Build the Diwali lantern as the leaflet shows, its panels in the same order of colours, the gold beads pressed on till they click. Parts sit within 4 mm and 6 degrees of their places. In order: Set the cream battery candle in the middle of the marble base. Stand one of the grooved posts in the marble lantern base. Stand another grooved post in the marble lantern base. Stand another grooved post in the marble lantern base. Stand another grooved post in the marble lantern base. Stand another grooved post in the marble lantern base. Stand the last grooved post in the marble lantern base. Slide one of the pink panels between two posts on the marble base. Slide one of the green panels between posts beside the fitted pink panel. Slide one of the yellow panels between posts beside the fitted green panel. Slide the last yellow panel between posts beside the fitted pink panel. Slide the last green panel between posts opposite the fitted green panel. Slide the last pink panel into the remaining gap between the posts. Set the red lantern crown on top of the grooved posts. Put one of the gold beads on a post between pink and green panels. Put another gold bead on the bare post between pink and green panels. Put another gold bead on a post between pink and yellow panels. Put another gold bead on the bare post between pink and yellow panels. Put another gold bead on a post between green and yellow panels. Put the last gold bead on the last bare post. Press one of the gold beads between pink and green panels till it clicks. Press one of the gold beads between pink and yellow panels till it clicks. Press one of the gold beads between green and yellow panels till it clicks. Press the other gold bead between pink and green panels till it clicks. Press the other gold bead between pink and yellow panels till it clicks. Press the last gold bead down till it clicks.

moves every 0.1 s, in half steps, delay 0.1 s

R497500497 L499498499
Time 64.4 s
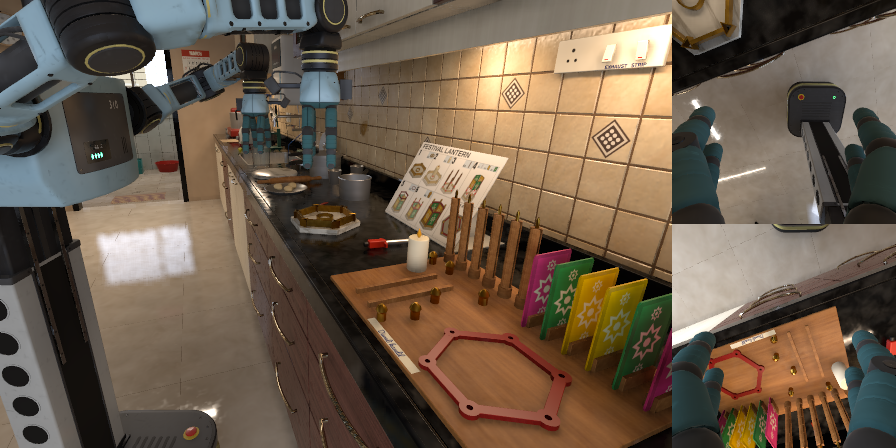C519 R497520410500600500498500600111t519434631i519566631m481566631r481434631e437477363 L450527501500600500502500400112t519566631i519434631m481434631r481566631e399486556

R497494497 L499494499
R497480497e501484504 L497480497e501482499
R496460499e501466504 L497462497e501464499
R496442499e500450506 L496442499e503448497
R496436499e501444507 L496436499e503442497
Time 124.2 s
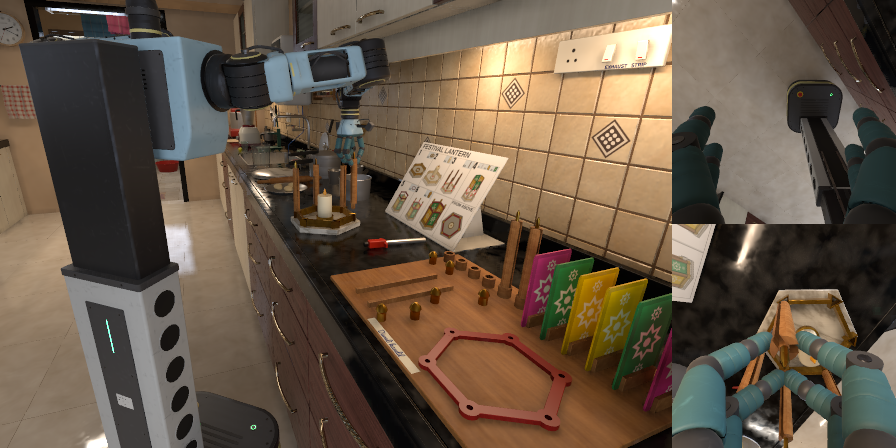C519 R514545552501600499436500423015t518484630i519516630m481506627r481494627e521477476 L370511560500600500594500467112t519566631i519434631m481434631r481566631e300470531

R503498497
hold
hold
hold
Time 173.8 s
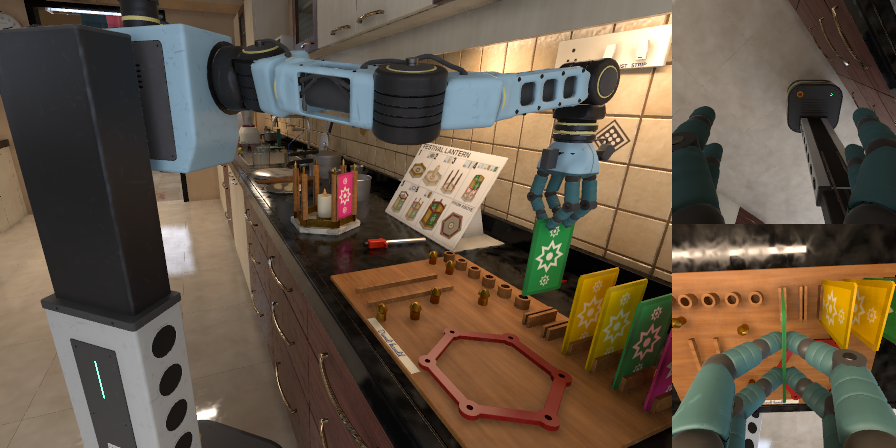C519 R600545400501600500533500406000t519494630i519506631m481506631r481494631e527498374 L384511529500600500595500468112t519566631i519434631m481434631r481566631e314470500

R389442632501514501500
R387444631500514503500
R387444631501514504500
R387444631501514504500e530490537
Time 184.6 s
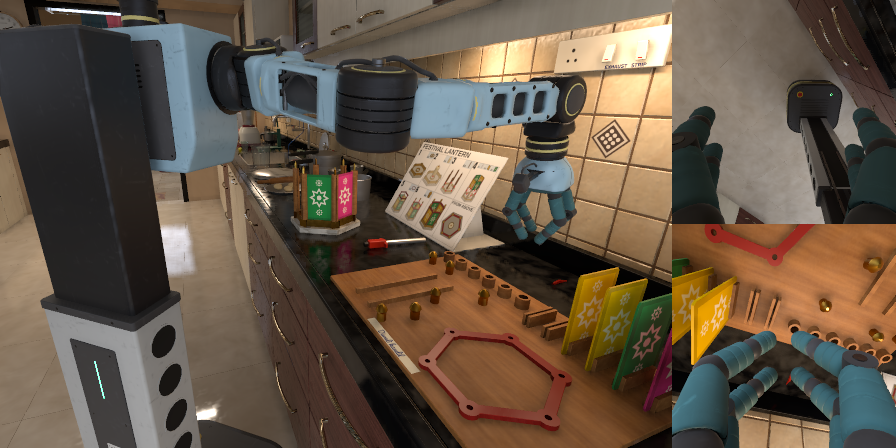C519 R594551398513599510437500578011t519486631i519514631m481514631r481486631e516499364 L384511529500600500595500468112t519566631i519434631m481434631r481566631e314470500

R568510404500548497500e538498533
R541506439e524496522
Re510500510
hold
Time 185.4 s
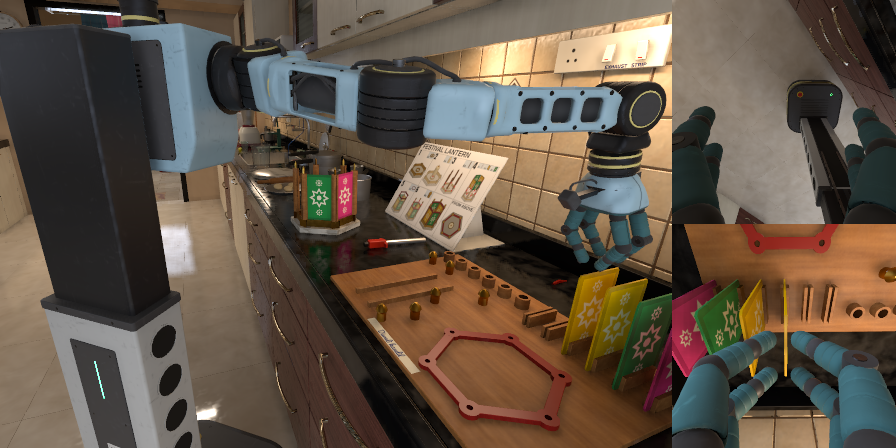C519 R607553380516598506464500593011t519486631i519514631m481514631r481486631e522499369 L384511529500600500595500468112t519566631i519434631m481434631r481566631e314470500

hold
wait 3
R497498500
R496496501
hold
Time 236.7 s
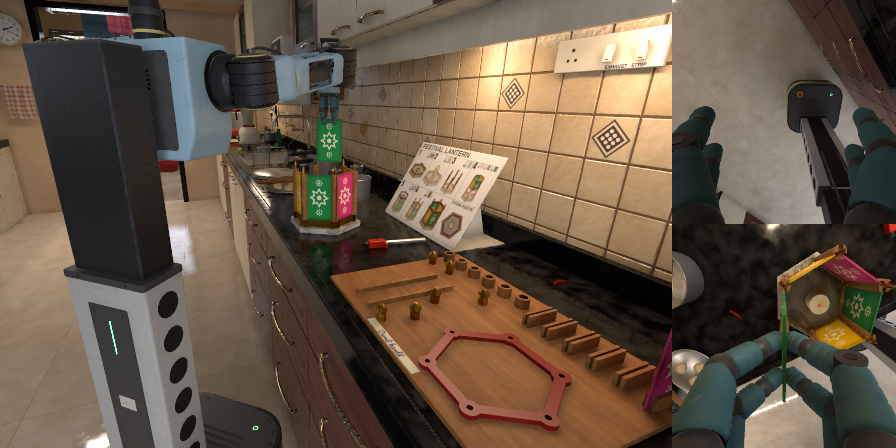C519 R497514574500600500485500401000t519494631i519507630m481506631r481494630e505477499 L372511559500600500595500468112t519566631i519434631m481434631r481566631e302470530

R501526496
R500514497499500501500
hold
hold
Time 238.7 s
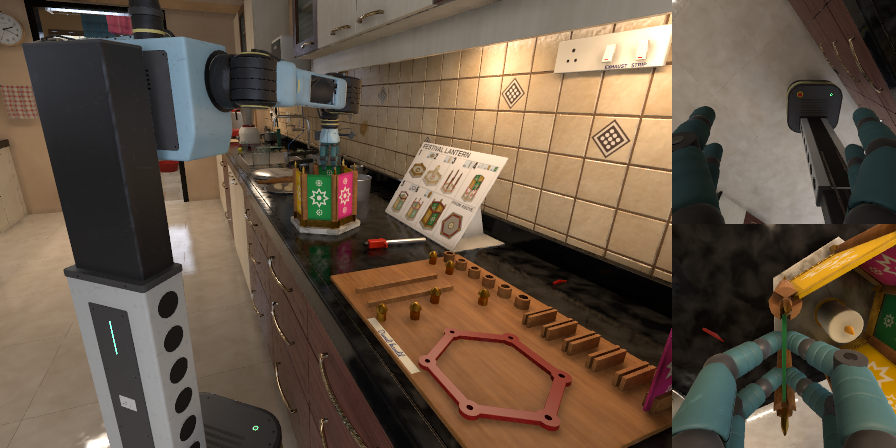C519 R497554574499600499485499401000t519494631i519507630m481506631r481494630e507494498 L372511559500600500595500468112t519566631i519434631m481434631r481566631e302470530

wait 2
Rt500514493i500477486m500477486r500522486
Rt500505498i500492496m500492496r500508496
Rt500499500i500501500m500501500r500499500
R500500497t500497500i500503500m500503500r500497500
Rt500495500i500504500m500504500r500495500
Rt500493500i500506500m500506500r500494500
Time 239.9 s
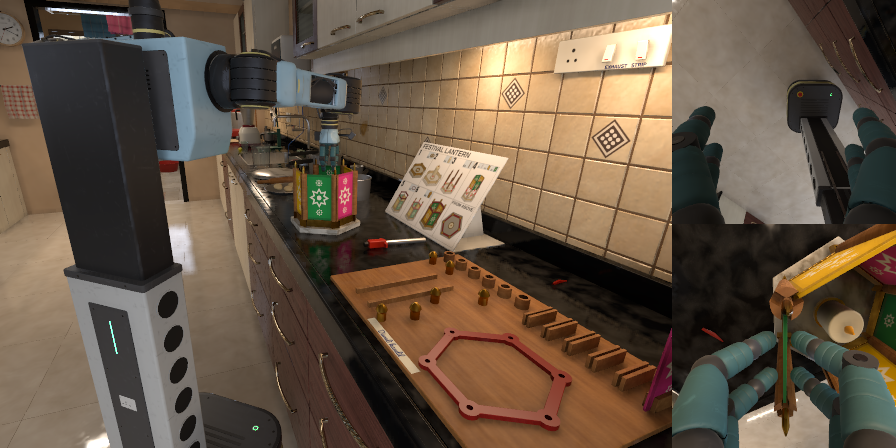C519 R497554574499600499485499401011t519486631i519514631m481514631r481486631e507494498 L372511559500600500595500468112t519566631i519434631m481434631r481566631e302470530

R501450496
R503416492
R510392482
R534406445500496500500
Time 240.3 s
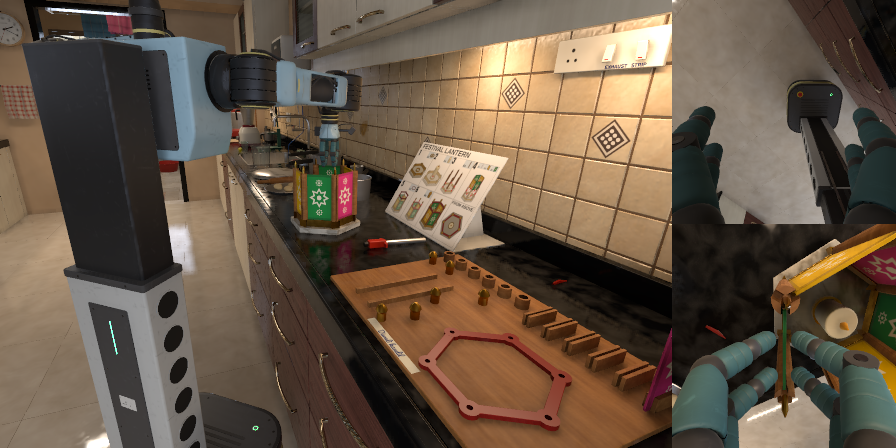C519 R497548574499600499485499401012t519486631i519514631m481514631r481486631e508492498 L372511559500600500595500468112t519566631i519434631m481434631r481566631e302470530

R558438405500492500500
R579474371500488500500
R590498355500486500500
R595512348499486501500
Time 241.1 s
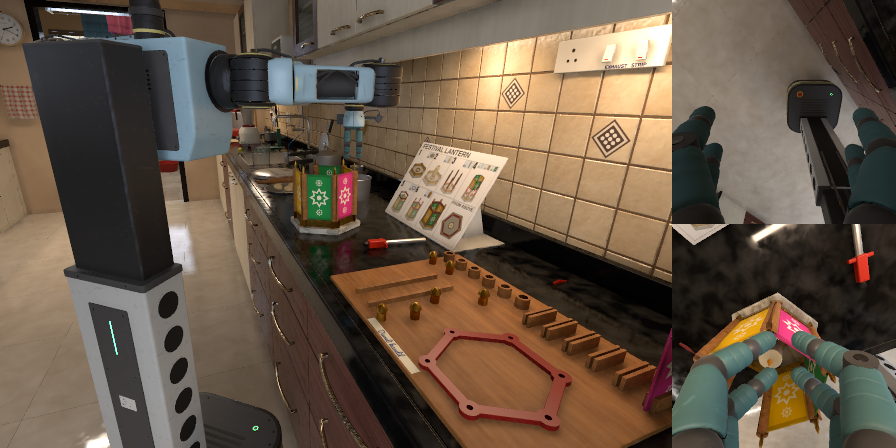C519 R518538541500600501496501400012t519486631i519514631m481514631r481486631e529489464 L372511559500600500595500468112t519566631i519434631m481434631r481566631e302470530

R593518346497486500500
R593520346497486500500
R593518346500486500500
R593518346500484500500
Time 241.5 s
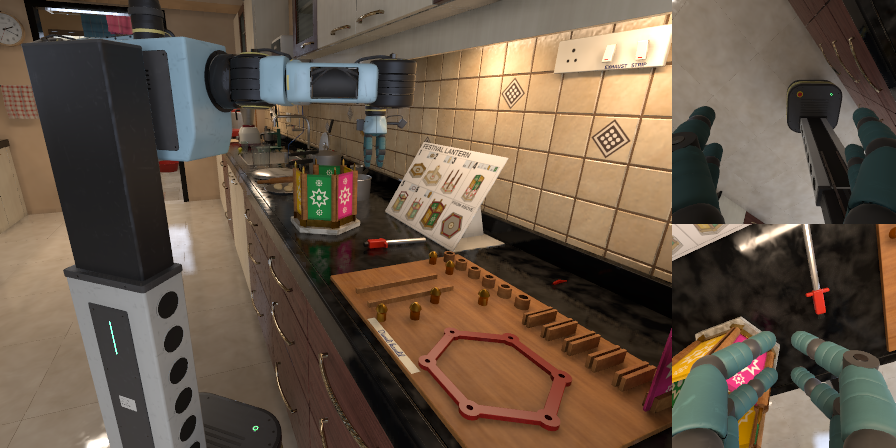C519 R533541518500600500503500400012t519486631i519514631m481514631r481486631e531489441 L372511558500600500595500468112t519566631i519434631m481434631r481566631e302470530

R592518348499484499500
R592516348499486499500e461494390
R592516348499486499500e458496402
R592516348499486499500e456498414
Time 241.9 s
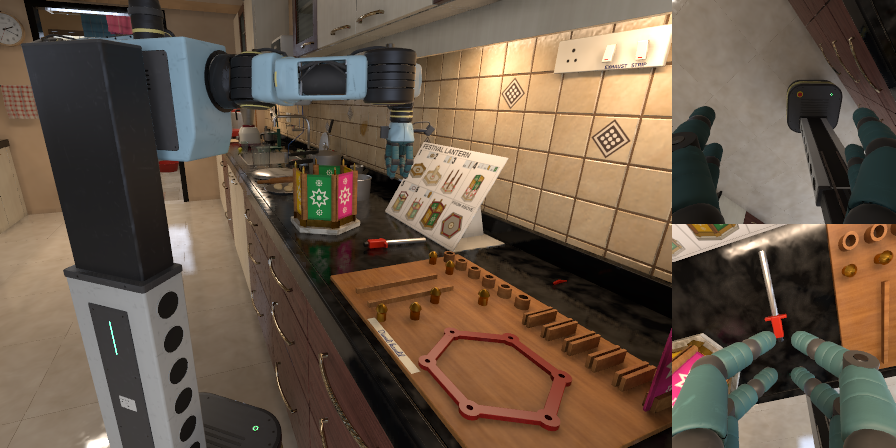C519 R547544494500600501511501401012t519486631i519514631m481514631r481486631e526487421 L372511558500600500595500468112t519566631i519434631m481434631r481566631e302470530

R591518349499486499500e459496428
R591518349499486499500e462496440
R591516349499486499500e467498451
R592516348499486499500e471498461
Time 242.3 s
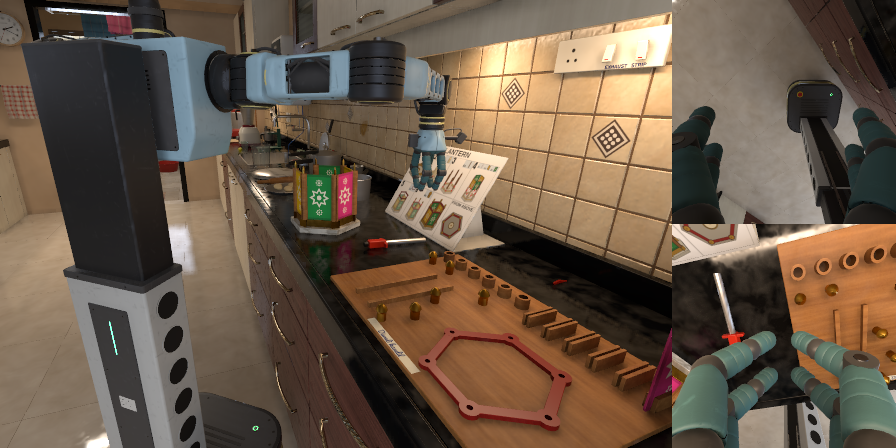C519 R562547472500600501519501402012t519486631i519514631m481514631r481486631e519487408 L372511558500600500595500468112t519566631i519434631m481434631r481566631e302470530

R592516348499486499500e479502473
R593516349499486499500
R592516350499486499500
R592516350499486499500
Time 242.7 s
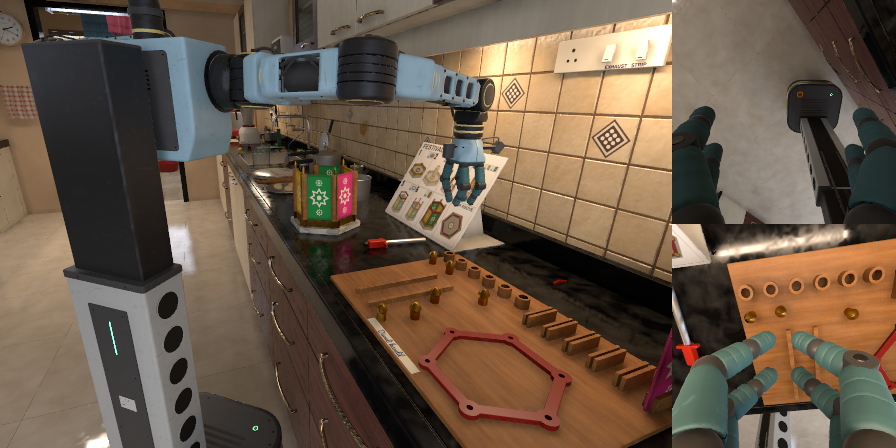C519 R576550448499600500526501403012t519486631i519514631m481514631r481486631e515487403 L372511558500600500595500468112t519566631i519434631m481434631r481566631e302470530

R589516353500486497500
R582514366500488497500
R569512387500488497500
R545506423
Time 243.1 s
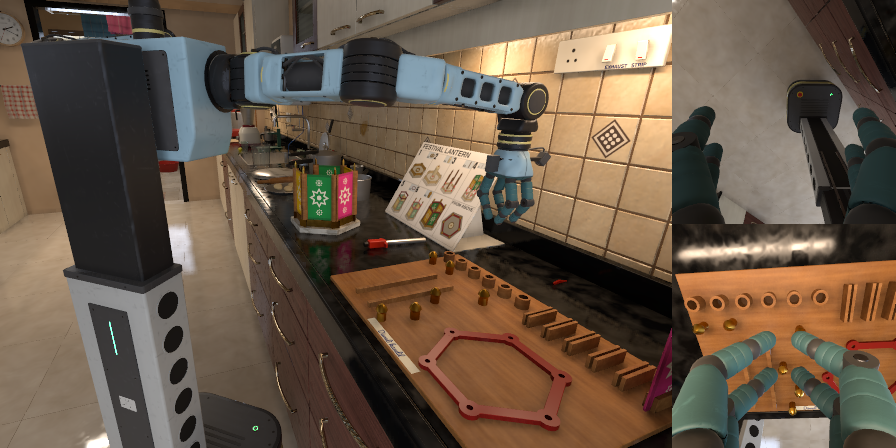C519 R591553426499600501533501405012t519486631i519514631m481514631r481486631e518488406 L372511558500600500595500468112t519566631i519434631m481434631r481566631e302470530

R525500457497496497500
R509498483
hold
hold
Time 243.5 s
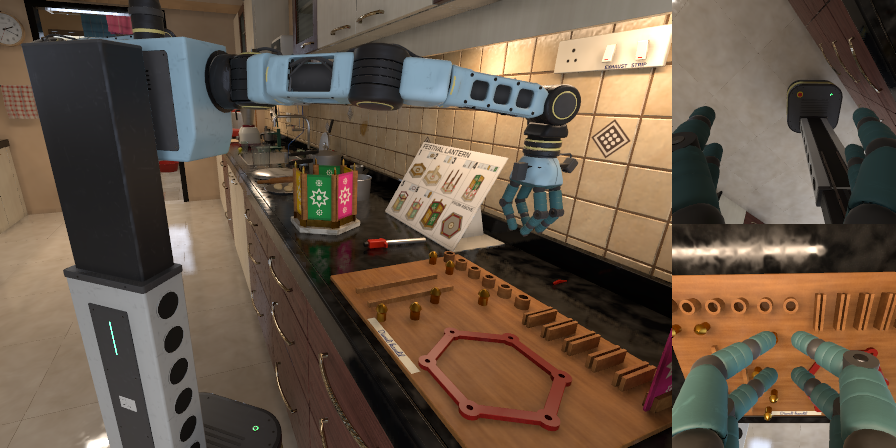C519 R596554416500600501536501407012t519486631i519514631m481514631r481486631e521489410 L372511558500600500595500468112t519566631i519434631m481434631r481566631e302470530

hold
hold
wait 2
R496496501
hold
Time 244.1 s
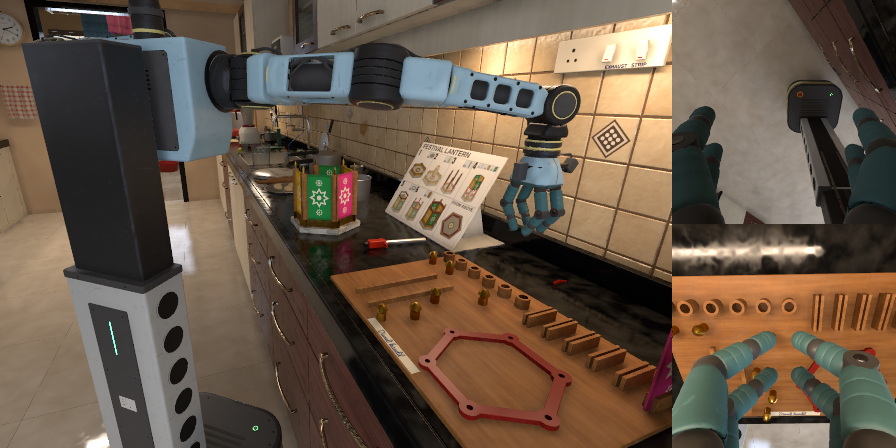C519 R597554416500600500536500407012t519486631i519514631m481514631r481486631e521489410 L372511558500600500595500468112t519566631i519434631m481434631r481566631e302470530

hold
hold
hold
B495496500
B487489500
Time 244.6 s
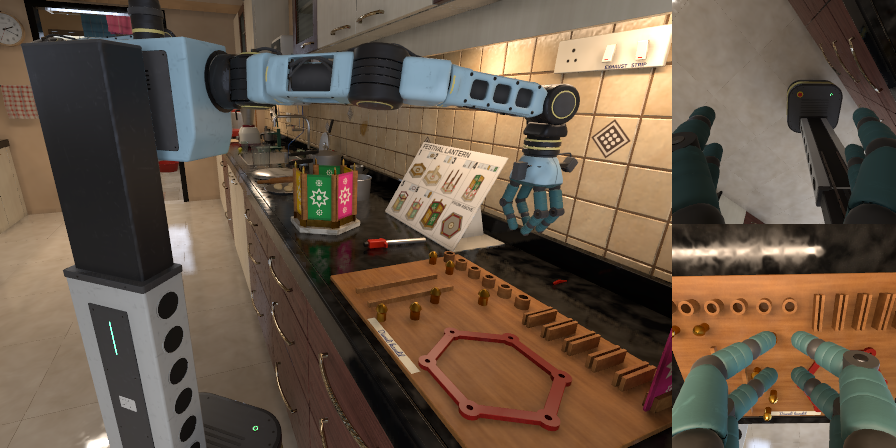C519 R597553417500600500536500407012t519486631i519514631m481514631r481486631e521488410 L372511558500600500595500468112t519566631i519434631m481434631r481566631e302470530

B477481500
B468473500
B460467501
B454462501
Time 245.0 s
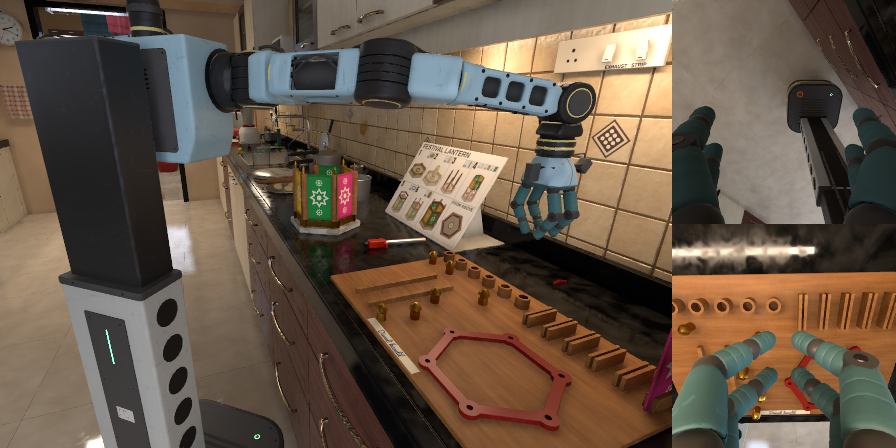C519 R600553407500600500536500407012t519486631i519514631m481514631r481486631e524488399 L375511549501600500595499468112t519566631i519434631m481434631r481566631e306470519

B450460501
B449458500
B449458500
B451460500
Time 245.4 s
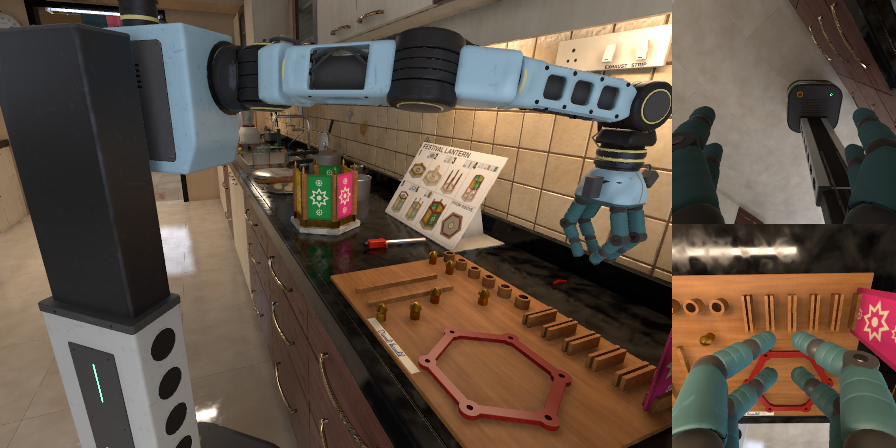C519 R610553382500600500536500407012t519486631i519514631m481514631r481486631e534488375 L385511523500600500595500468112t519566631i519434631m481434631r481566631e315470495

B455463501
B461468501
R494496503 B469474500
B477481500
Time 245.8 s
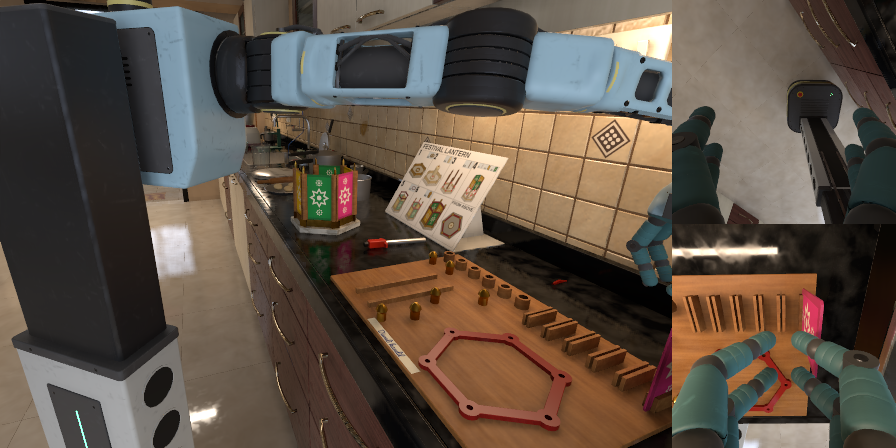C519 R619554358500600500536500407012t519486631i519514631m481514631r481486631e543488352 L394510499500600500595500468112t519566631i519434631m481434631r481566631e324470471

B487489500
hold
hold
hold
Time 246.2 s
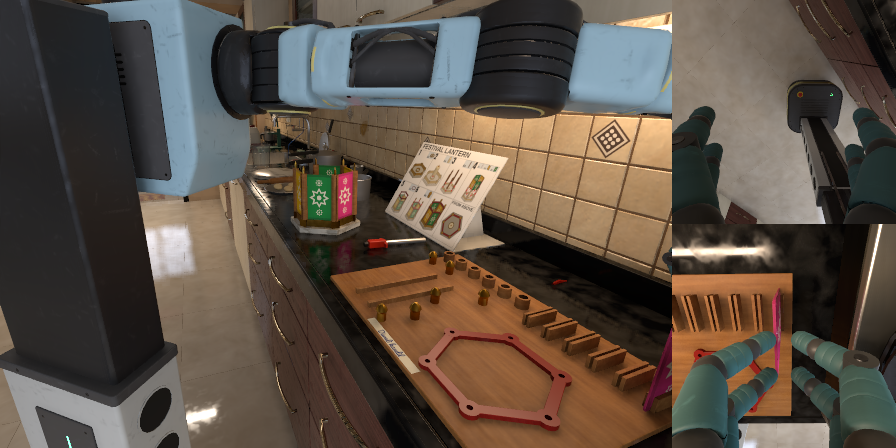C519 R622554350500600500536500407012t519486631i519514631m481514631r481486631e546488344 L397510491500600500595500468112t519566631i519434631m481434631r481566631e327471463

hold
hold
hold
hold
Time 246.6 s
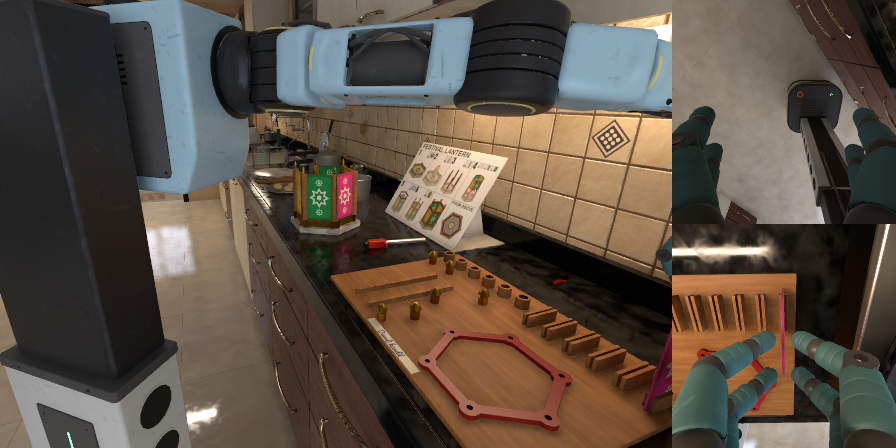C519 R621553352500600500536500407012t519486631i519514631m481514631r481486631e546488345 L397511493500600500595500468112t519566631i519434631m481434631r481566631e327470464

hold
hold
R496518504
R496538507
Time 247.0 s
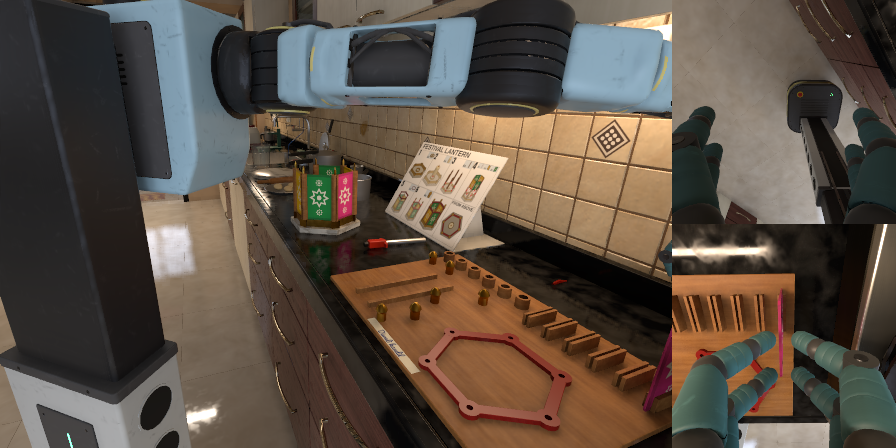C519 R622553351500600500536500407012t519486631i519514631m481514631r481486631e546488344 L397511492500600500595500468112t519566631i519434631m481434631r481566631e327470464

R497548506
R497544503
R497530500
hold
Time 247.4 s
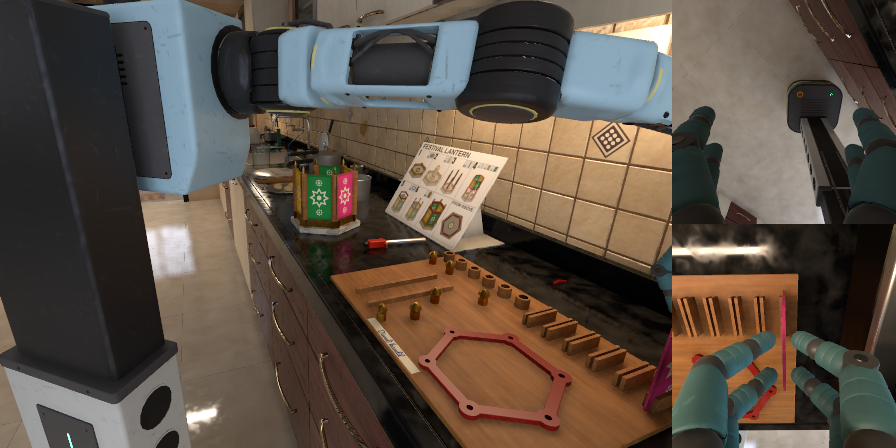C519 R621559352500600500536500407012t519486631i519514631m481514631r481486631e547490346 L397511492500600500595500468112t519566631i519434631m481434631r481566631e327470464

hold
Rt500505500i500496500m500494499r500504500
Rm500494499
Rt500505500i500496500m500495500
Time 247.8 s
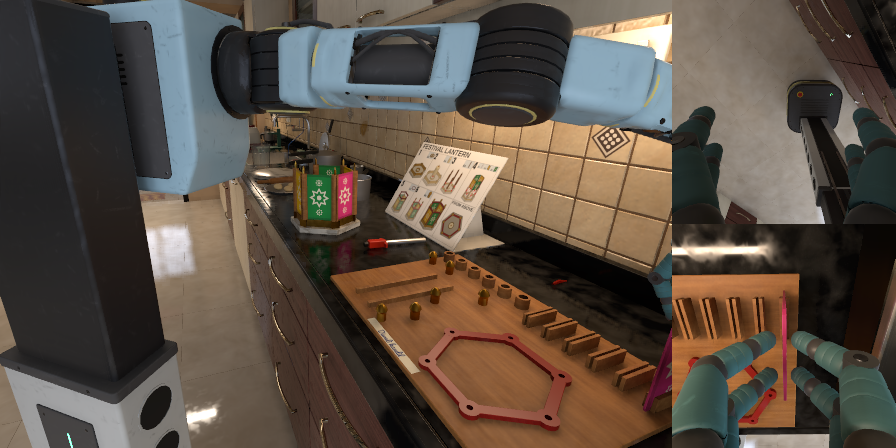C519 R621562352500600500536500407010t519487631i519513631m481513631r481487631e547490346 L397511492500600500595500468112t519566631i519434631m481434631r481566631e327470463

Rt500505500i500496500m500496500r500504500
Rt500505500i500496500m500496500
Rt500499500i500496500m500501500r500504500
Rt500499500i500501500r500502501
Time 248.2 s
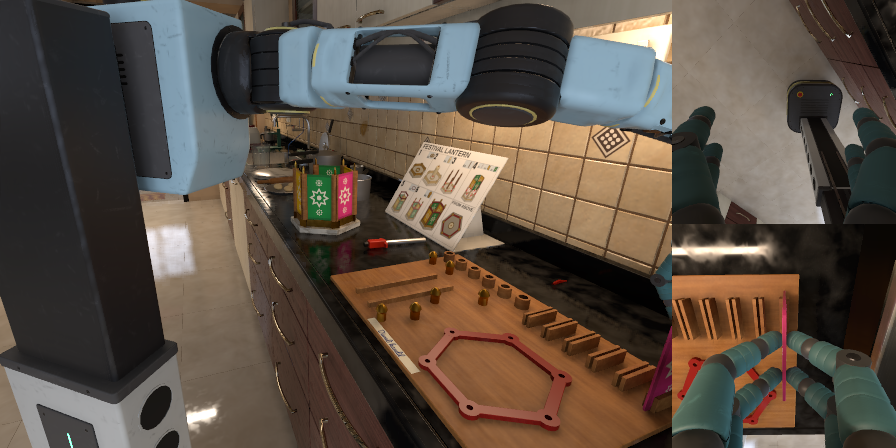C519 R621562352500600500536500407001t519492631i519509631m481508631r481491631e547490346 L397511492500600500595500468112t519566631i519434631m481434631r481566631e327470464

Rt500509496i500489495m500488494r500510495
Rt500517492i500478488m500476488r500521488
Rt500521488i500470481m500469481r500528481
hold
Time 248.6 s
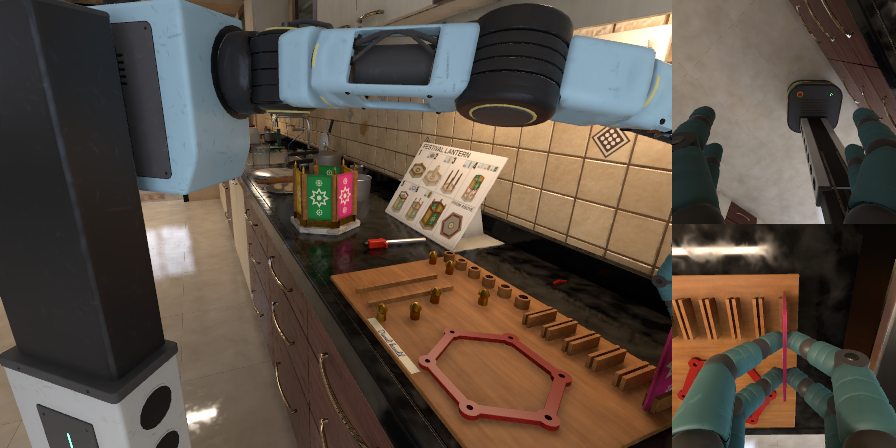C519 R621562352500600500536500407000t519494631i519508631m481507630r481493630e547490346 L397511492500600500595500468112t519566631i519434631m481434631r481566631e327470464

hold
R497478500
R496456501
R491428505
R481410518500498500500
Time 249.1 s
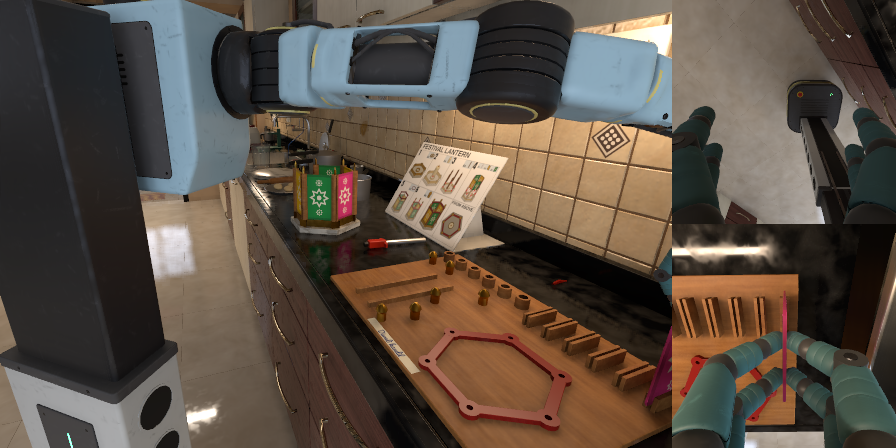C519 R621559352500600500536500407000t519494630i519507631m481507630r481494630e546489345 L397511492500600500595500468112t519566631i519434631m481434631r481566631e327470464

R455412551500494500500e468482456
R429426588500490500500
R409442616500488500500
R399452631500488500500
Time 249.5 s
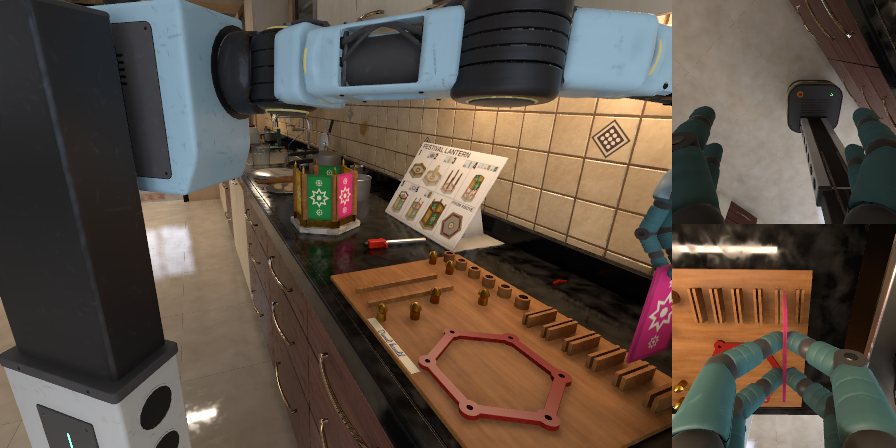C519 R617547359500600500538500408000t519494630i519507631m481507630r481494630e542486340 L397511492500600500595500468112t519566631i519434631m481434631r481566631e327470464

R393458637500486500500
R390460639501486501500e490492490
R390460639501486501500e503500503
R388460638501486501500e512506513
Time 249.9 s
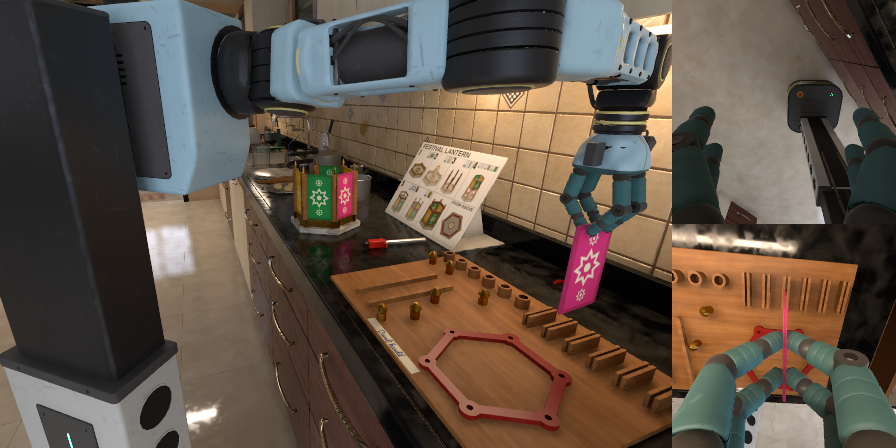C519 R600540382501600499545499411000t519494630i519507631m481506630r481494630e539484335 L397511492500600500595500468112t519566631i519434631m481434631r481566631e327470464

R388460638501486501500
R390460639501486501500
R390462639500486503500
R390460639500486503500
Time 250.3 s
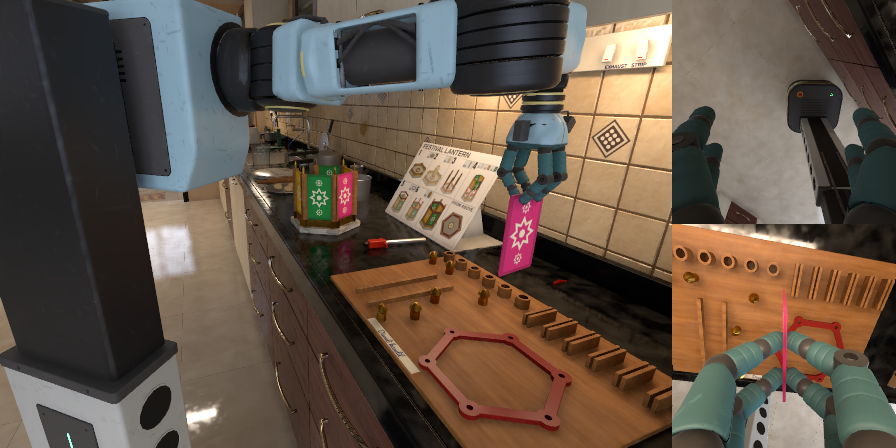C519 R584534403502600499552499414000t519494630i519507631m481506630r481494630e541484338 L397511492500600500595500468112t519566631i519434631m481434631r481566631e327470464

R390460639501486501500
R390460637501486501500e552516597
R390462637501486501500
R390460637501486501500
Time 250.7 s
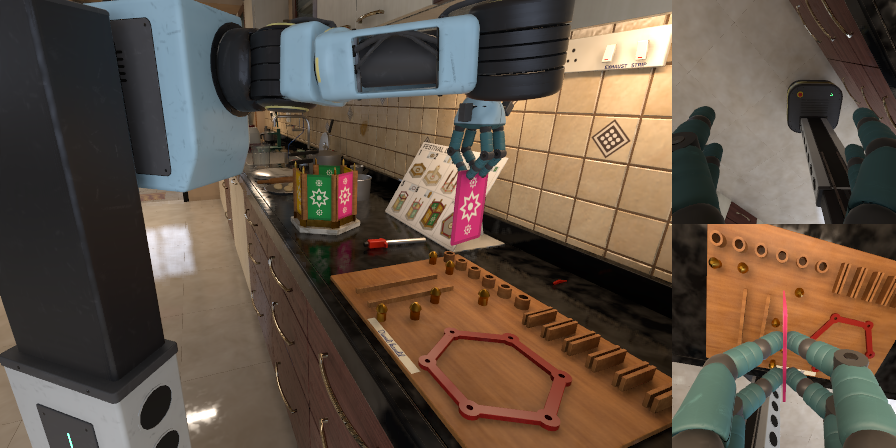C519 R567528425501600499558499418000t519494630i519507631m481506630r481494630e549485349 L397511492500600500595500468112t519566631i519434631m481434631r481566631e327470464

R391460638501486501500
R391460638501486501500
R391460638501486501500
R390460637501486501500
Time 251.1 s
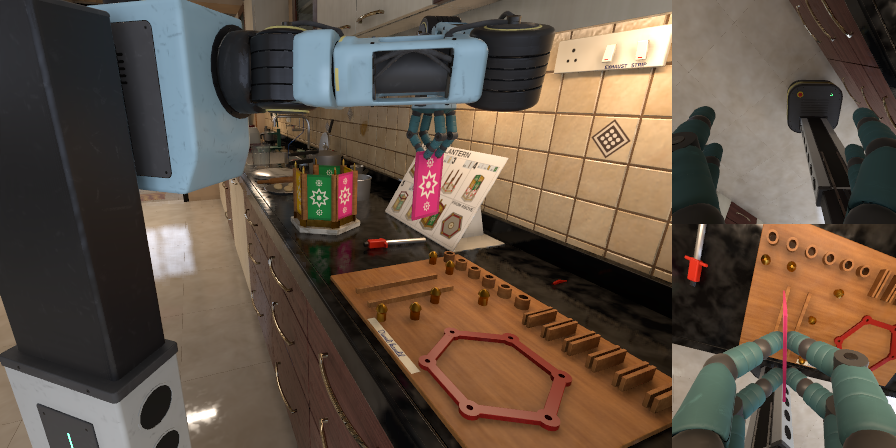C519 R551522446501600499564499423000t519494630i519507631m481506630r481494630e555487370 L397511492500600500595500468112t519566631i519434631m481434631r481566631e327470463

R391460635501486501500
R391462635501486501500e470484659
R391462635501486501500e456460651
R391462635503486500500e441438643
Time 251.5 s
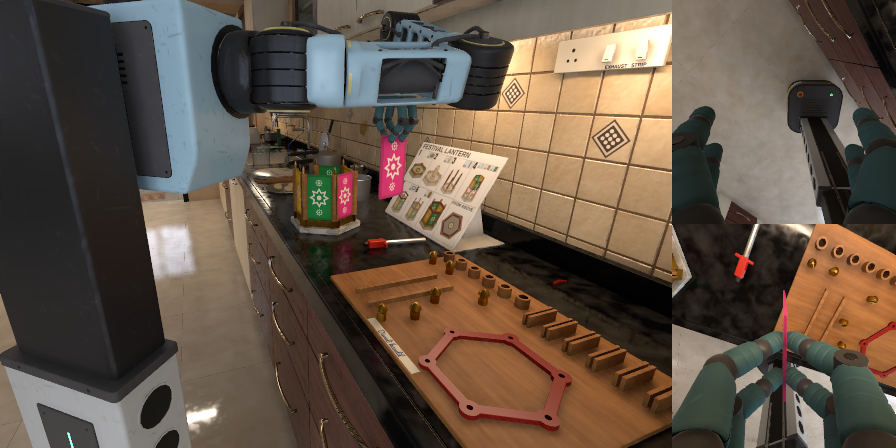C519 R535516468500600499569499428000t519494630i519507631m481506630r481494630e555487395 L397511492500600500595500468112t519566631i519434631m481434631r481566631e327470463

R393460637501486499500e424432637
R396458634503486497500
R407462620503488497500
R420468602504490499500
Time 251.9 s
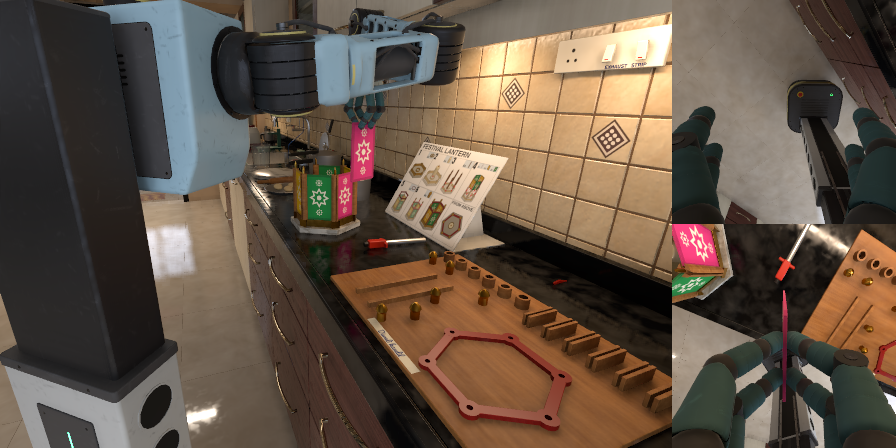C519 R519510489500600498575499433000t519494630i519507631m481506630r481494630e544478418 L397511492500600500595500468112t519566631i519434631m481434631r481566631e327470463

R448480567
R472488535503496500500 L501498496
hold
hold
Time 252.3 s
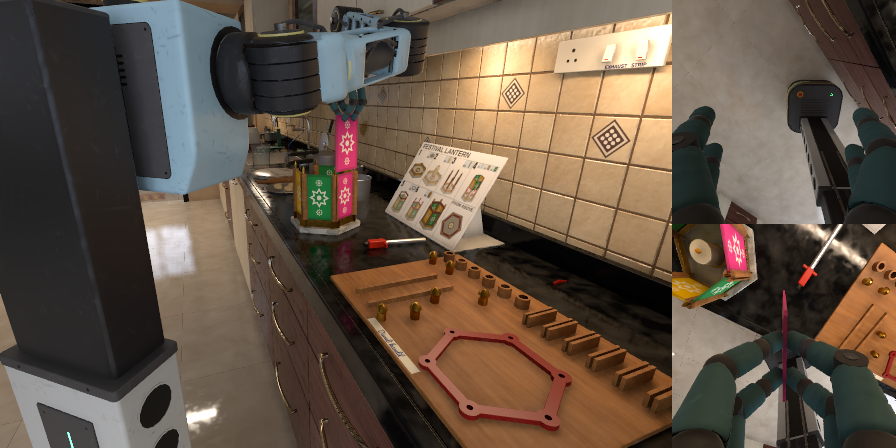C519 R510507500501600499577499436000t519494630i519507631m481506630r481494630e533474430 L396511493500600500595500468112t519566631i519434631m481434631r481566631e327470463

Rt500518489i500471480m500471481
hold
hold
hold
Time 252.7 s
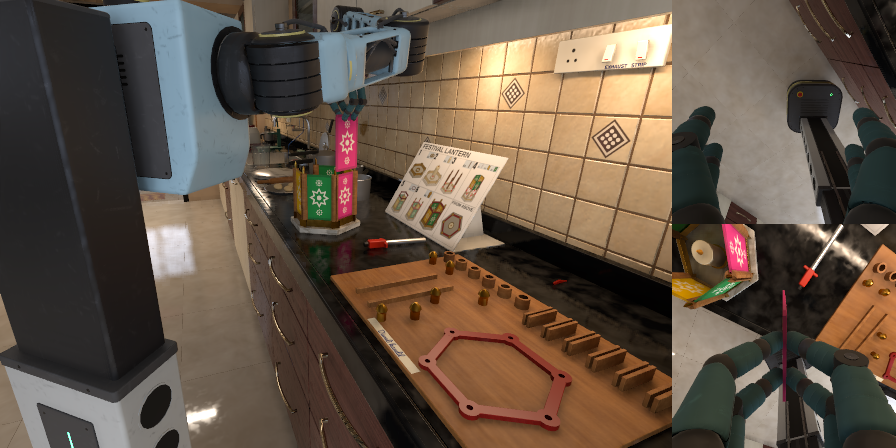C519 R510507500501600500577499436000t519494630i519507630m481506630r481494630e532474430 L397511492500600500595500468112t519566631i519434631m481434631r481566631e327470463

R501500496
R504500496
hold
hold
hold
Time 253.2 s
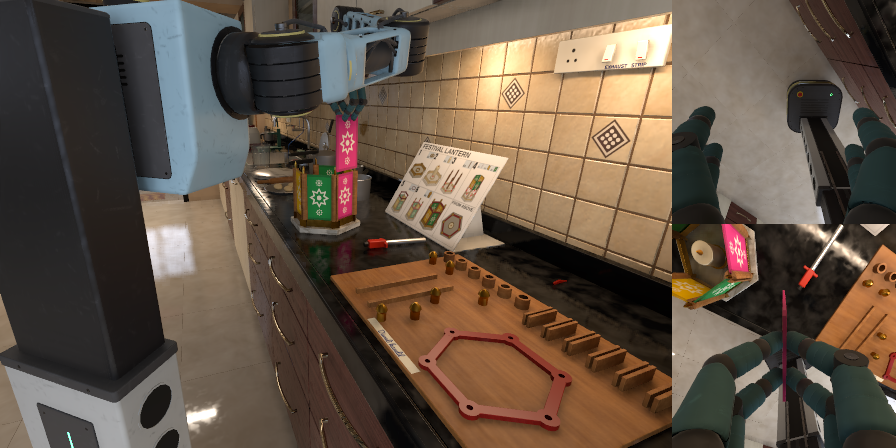C519 R511507500501600500577499436000t519494630i519507630m481506630r481494630e533474430 L397511492500600500595500468112t519566631i519434631m481434631r481566631e327470463

hold
B501501500
B505505500
B512512500
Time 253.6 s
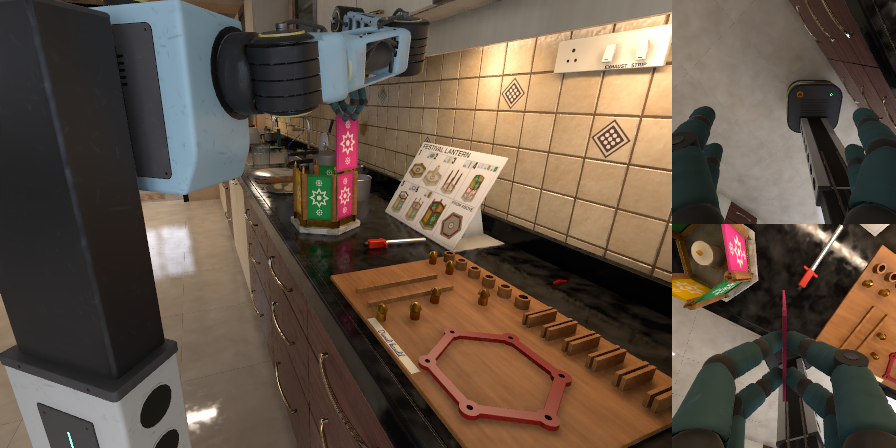C519 R511507500501600500577499436000t519494630i519507630m481506630r481494630e533474430 L397511493500600500595500468112t519566631i519434631m481434631r481566631e327470463

B521521500
B530530500
R491502508 B537537500
B542542500
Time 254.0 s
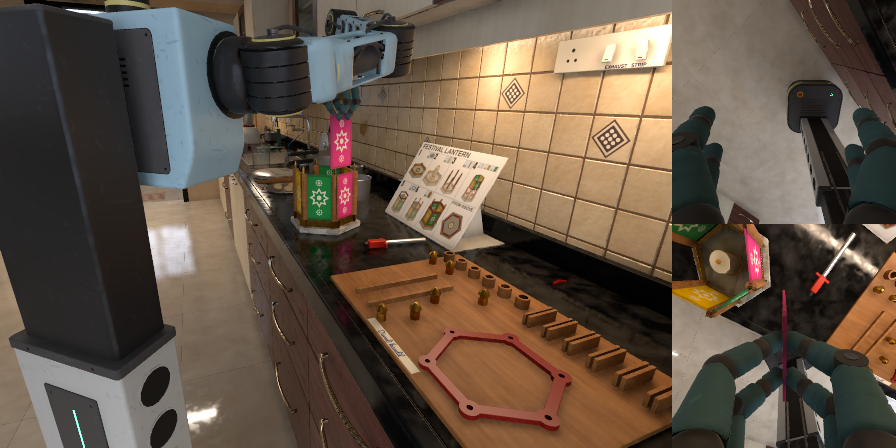C519 R505507512500600500577500436000t519494630i519507630m481506630r481494630e527474441 L391510504500600500595500468112t519566631i519434631m481434631r481566631e322470474

B546545500
B547546500
B546545501
B543543501
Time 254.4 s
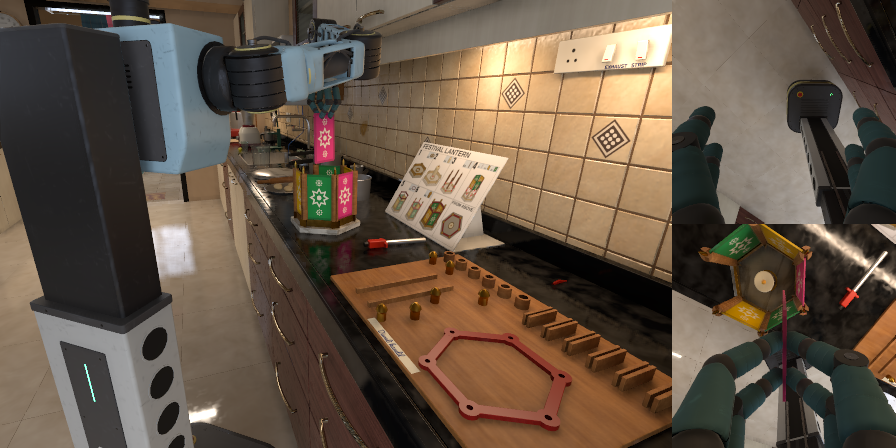C519 R492507538501600500577499436000t519494630i519507630m481506630r481494630e516474464 L378511530500600500595500468112t519566631i519434631m481434631r481566631e310470497

B540539500
B534534500
B526526500
B518518500
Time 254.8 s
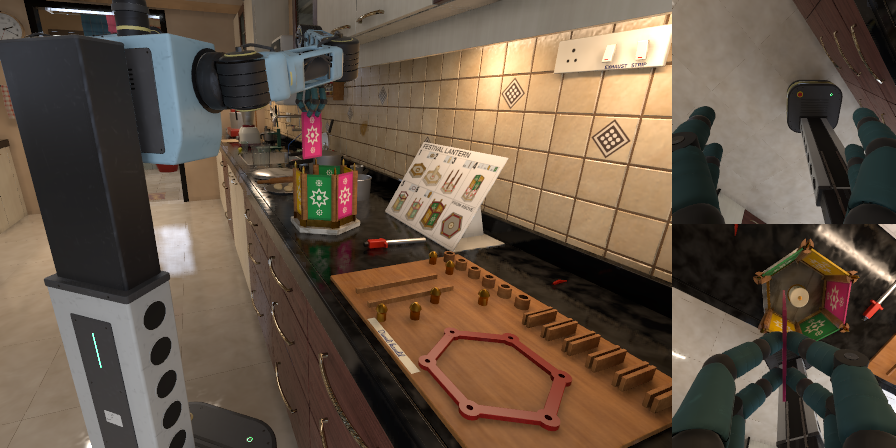C519 R482507558501600499577499436000t519494630i519507630m481506630r481494630e506474485 L368511550501600500595499468112t519566631i519434631m481434631r481566631e300470518

B509509500
R506498489501500501500
R503498492
hold
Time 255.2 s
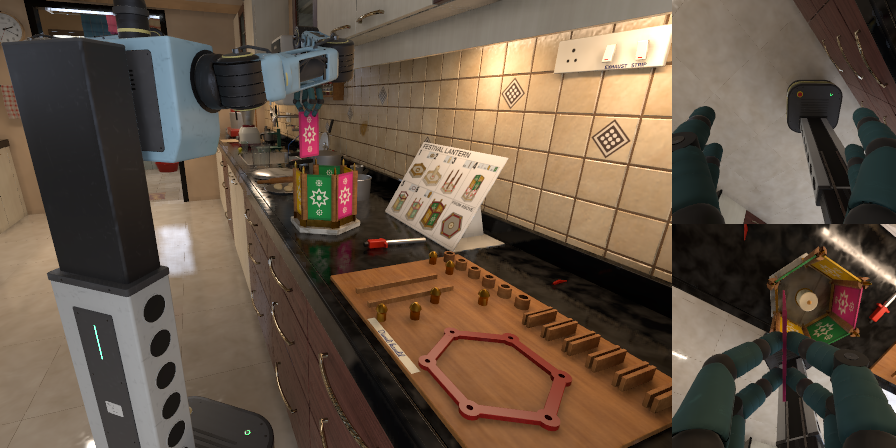C519 R480507562501600500577499436000t519494630i519507630m481506630r481494630e503474491 L366511554500600500595500468112t519566631i519434631m481434631r481566631e297470525

hold
hold
hold
hold
